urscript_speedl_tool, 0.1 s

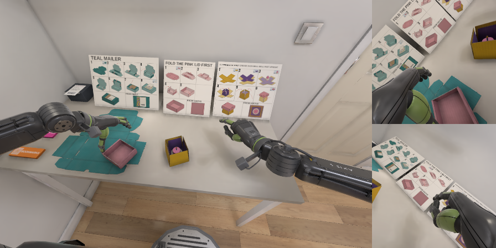R 176 438 363, -18 84 51, -26 -54 80, 0, tips 33 78 94, 29 110 122, 6 40 64, -10 37 59, -22 37 54. L -284 453 357, 0 100 -1, -45 -1 -89, 96, tips 15 23 117, 21 -116 118, 4 -117 119, -12 -117 116, -28 -111 98. Base. Head 6 46. Camera 1371, 0 72 69, 100 0 0

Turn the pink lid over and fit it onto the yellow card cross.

speedl(in_tool([0.003, 0.001, 0.000, 0.00, 0.00, 0.00]), a=5) # right
rq_move(255) # right
set_thumb([0.000, 0.000, 0.000]) # right
set_index([0.000, 0.000, 0.000]) # right
set_middle([0.000, 0.000, 0.000]) # right
set_ring([0.000, 0.000, 0.000]) # right
set_little([0.000, 0.000, 0.000]) # right
speedl(in_tool([-0.040, 0.017, 0.201, 0.08, -0.02, 0.15]), a=5) # left
rq_move(0) # left
set_thumb([0.000, 0.000, 0.000]) # left
set_index([0.000, 0.000, 0.000]) # left
set_middle([0.000, 0.000, 0.000]) # left
set_ring([0.000, 0.000, 0.000]) # left
set_little([0.000, 0.000, 0.000]) # left
set_base([0.000, 0.000, 0.00])
set_head([0.00, 0.00])
